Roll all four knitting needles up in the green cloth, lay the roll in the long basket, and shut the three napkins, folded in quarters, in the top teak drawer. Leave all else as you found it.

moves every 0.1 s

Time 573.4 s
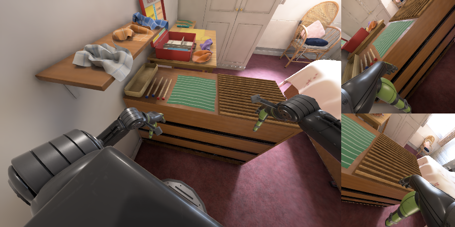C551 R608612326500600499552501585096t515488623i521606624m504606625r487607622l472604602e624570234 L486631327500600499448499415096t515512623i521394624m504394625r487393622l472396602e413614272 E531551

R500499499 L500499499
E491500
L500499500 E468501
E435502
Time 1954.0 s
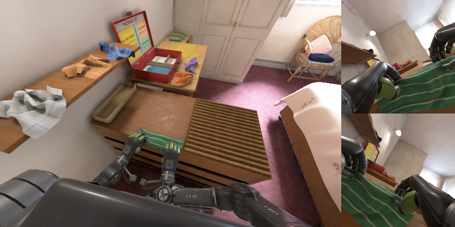C550 R498650313503558581519420556018t515532624i521565625m504565625r488564622l473566609e566624253 L464650324545558567481580443006t516459621i521439624m504436624r488436621l473434609e402612220 E512550

R500498500496500501500t500505499i500498500m500498500r500497500l500497500 L500498499496500501500t501493498i500505499m500502499r500503500l500503500
R500498500496500501500t500499501i500498500m500497500r500499500l500499500 L501498499496500501500t502479492i500512496m500506497r500504500l500504500
R501498499496500501500t500504499i500497499m500499499r500496500l500496500 L501498499496500501500t501484493i500509497m500505498
R501498499496500502500t500499501i500498500m500498500r500499500l500499500 L500498499496500502500t501488495i499508497m500504499r500502500l500502500
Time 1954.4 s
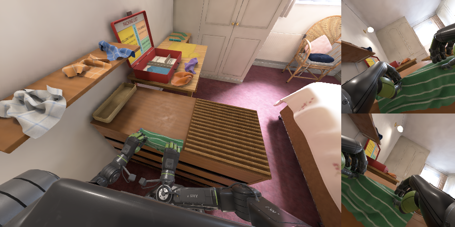C550 R498650312502563578520423561013t515534624i521562625m504562625r488561622l473563609e567624252 L464650323545563564480576439000t517455620i521441624m504440623r488440622l472438609e402611219 E512550

R500498500496500502500t500504499i500498500m500499500r500496500l500497500 L500498500497500502500t501489496m500502500r500502500l500502500
R500498500497500501500t501511496i500495498m500497499 L501498500498500501500t501491496
Rt502516494i500492497m500495498r500497500l500497500 Lt501493497i500508498r500502500l500502500
Rt501509497i500495498m500497499 L501499500499500500500t500496499i500506499m500501500
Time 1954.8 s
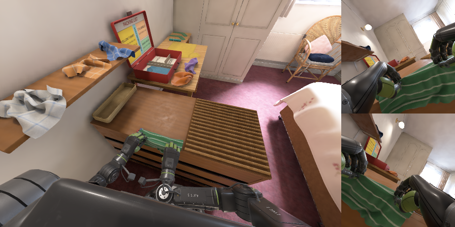C550 R497650312501566575521426564003t516541622i521558624m504560624r488557622l473560609e567624252 L464650323544566562479574436000t516454620i520441624m504440623r488442622l472440609e402610218 E512550

Rt500503499i500498500 Lt500499500i500505499m500500501
Rt500501500 Lt500500501i500503500r500501500l500501500
Rt500499501i500499500m500500501r500499500l500499500 Lt500502501r500502500
Rt500498501m500501501 Lt500503501i500501500l500501500
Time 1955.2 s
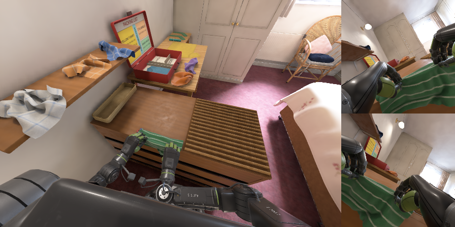C550 R497650312501566575521426564000t516543622i521557624m504558624r488556622l473558609e567624252 L464650323544566561479574436001t516457622i521442625m504440624r488444622l472442609e402610218 E512550

Rt500498501r500499500l500499500 Ll500502500
Rt500497501i500501500r500499500l500499500 Lt500502501r500501500
Rt499496501i500502501 Lt499503501i500499500m500499500
Rt499496501
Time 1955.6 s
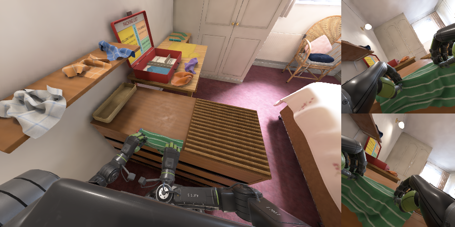C550 R497650312501566575521426564004t516540623i521558624m504559625r488555622l473557609e567624252 L464650323544566561479574436004t515460623i521443625m504440624r488445622l472443609e402610218 E512550

Lt500502501m500499501
Rt500495502i500502501m500502501r500502500l500501500
Rt500495501r500506500l500506500
hold
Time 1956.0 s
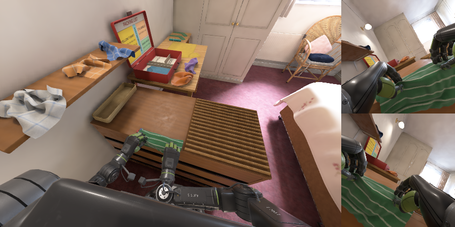C550 R497650312501566575521426564011t515534624i521560626m504561625r488557622l473559609e567624252 L464650323544566561479574436007t515462624i521442625m504439625r488445622l472444609e402610218 E512550

Lr500501500
hold
hold
hold
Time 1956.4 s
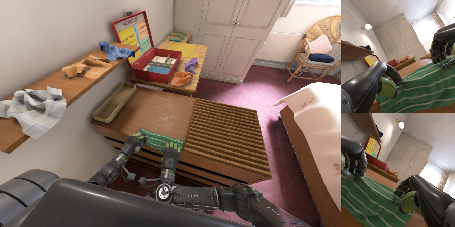C550 R497650312501566575521426564013t515533624i521560626m504561626r488561622l473563609e567624252 L464650323544566561479574436007t515463624i521442625m504439625r488445622l472444609e402610218 E512550

Rt500499500i500501500r500501500l500501500
Rt500497500i500503500m500503500r500503500l500503500 Lt500501500r500499500l500499500
R501500500t500495500i500506500m500505500r500506500l500506500 L501501501t500504500i500497501m500498500r500495500l500495500
R501501500499500500500t500495500m500505500 Lt500509500i500492501m500495500r500492499l500491500
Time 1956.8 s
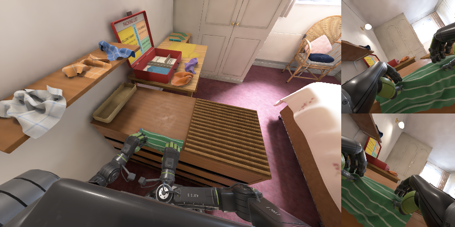C550 R497650312501566575521426564021t515529624i521565626m504565625r488565622l473568609e567624252 L464650323544566561479574436011t515465624i521440625m504438625r488442622l472440609e402610218 E512550

Rt500495500i500505500m500505500r500505500l500504500 Li500494500m500497500r500491500l500492500
R501501501499500501500t500495500i500505500m500505500r500504500l500504500 L501500500t500510500i500492500m500493500r500490500l500491500
Rt500495500i500504500m500504500r500504500l500505500 L501501501t500505500i500496500m500496500
Rt500495500i500505500m500505500r500505500l499505500 Lt500507500i500493500m500493500r500492500l500491500
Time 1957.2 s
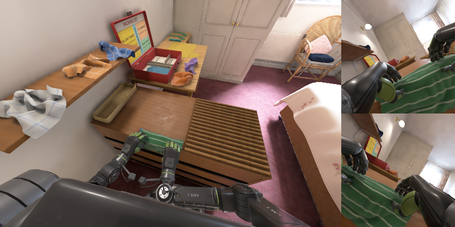C550 R497650312501567574522427565032t515523624i521570626m504570626r488571622l473573609e567625252 L464650323544566561479574436028t515475624i521431626m504431625r488431621l472430609e402611219 E512550

R501501500t500495500i500504500m500505500r500505500l499505500 L501501501i500496500m500496500r500495500l500494500
R501502501i500504500 L501502500501500500500t500505500i500495500m500495500r500495500l500495500
R501502501502500499500t500496500i500503500m500503500r500503500l500503500 L501502501502500499500t500504500i500496500m500496500r500496500l500496500
R501502502504500499500 L501502502504500499500
